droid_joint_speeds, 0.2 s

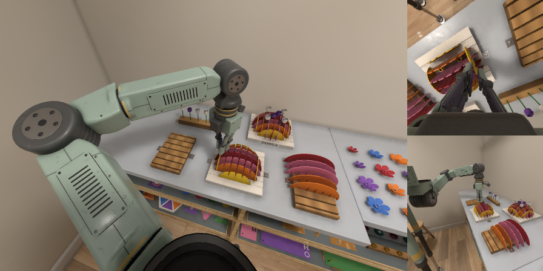R joints -51 106 75 121 68 94 -23, 603 -88 103, 0 0 -100, 76 65 0, 10. Torso joints 561. Base. Camera 238 -5 514, 72 -4 -70, -6 -100 0

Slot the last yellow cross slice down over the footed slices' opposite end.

[0.07, -0.25, -0.14, -0.01, 0.13, 0.25, 1.84, 0.91, 0.000, 0.000, 0.000, 0.00]
